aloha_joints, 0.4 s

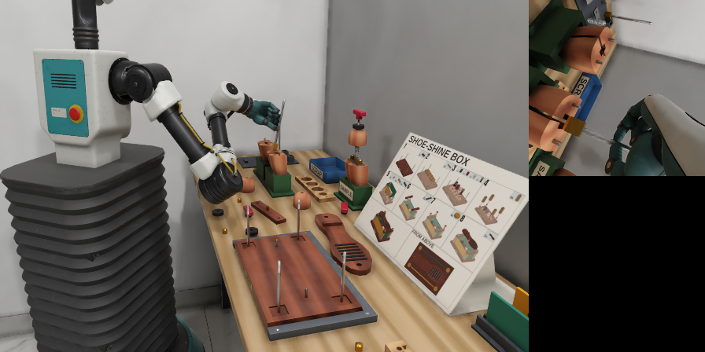R joints 3 36 140 -13 -95 -23, 390 -440 214, 9 -85 -52, 98 16 -9, 0, tips 18 36 106, 19 53 108, 7 45 62, -10 43 56, -22 42 51. Torso joints 274. Base. Camera -941 -883 536, 88 33 -33, 35 -94 -1
[0.060, 0.626, 2.438, -0.218, -1.665, -0.400, 0.00, 0.018, 0.036, 0.106, 0.019, 0.053, 0.108, 0.007, 0.045, 0.062, -0.010, 0.043, 0.056, -0.022, 0.042, 0.051, 0.274, 0.000, 0.000, 0.000]

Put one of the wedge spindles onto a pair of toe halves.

[0.007, 0.686, 2.417, -0.198, -1.609, -0.311, 0.00, 0.018, 0.042, 0.103, 0.020, 0.047, 0.104, 0.007, 0.045, 0.062, -0.010, 0.044, 0.055, -0.021, 0.042, 0.051, 0.274, 0.000, 0.000, 0.000]
